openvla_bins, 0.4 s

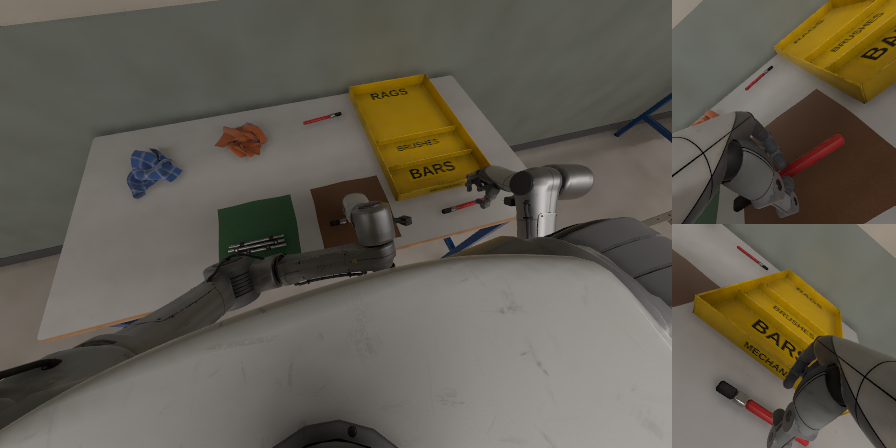R 431 -88 705, -1 44 90, -30 -86 42, 16, tips 16 28 122, 17 74 124, 7 47 80, -11 44 71. L 64 -13 685, 0 44 90, 24 87 -42, 2, tips 18 -38 122, 19 -64 123, 7 -48 68, -11 -46 61. Base. Camera 1462, 0 -44 -90

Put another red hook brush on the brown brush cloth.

134 135 144 128 128 128 39 128 128 128 128 128 128 128 128 128 128 128 128 135 135 141 128 128 128 0 129 128 128 128 128 128 128 128 128 128 128 128 128 128 128
